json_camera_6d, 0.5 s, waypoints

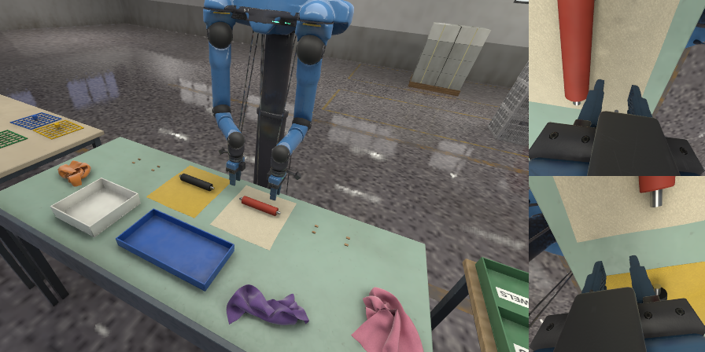R -144 22 1266, -9 81 58, -42 49 -76, 37. L 50 88 1201, -8 81 58, 42 -50 75, 37. Base. Camera 824, 8 -81 -58
{"right": {"position": [-0.144, 0.022, 1.266], "rotation": [0.902, 0.309, -0.302, -0.424, 0.494, -0.759], "gripper": 0.037}, "left": {"position": [0.050, 0.088, 1.201], "rotation": [-0.902, -0.307, 0.303, 0.424, -0.501, 0.755], "gripper": 0.037}, "base": [0.000, 0.000, 0.000]}

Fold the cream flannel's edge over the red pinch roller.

{"right": {"position": [-0.059, 0.040, 1.265], "rotation": [0.902, 0.303, -0.307, -0.425, 0.501, -0.754], "gripper": 0.030}, "left": {"position": [0.079, 0.087, 1.219], "rotation": [-0.902, -0.306, 0.304, 0.424, -0.501, 0.755], "gripper": 0.031}, "base": [0.000, 0.000, 0.000]}
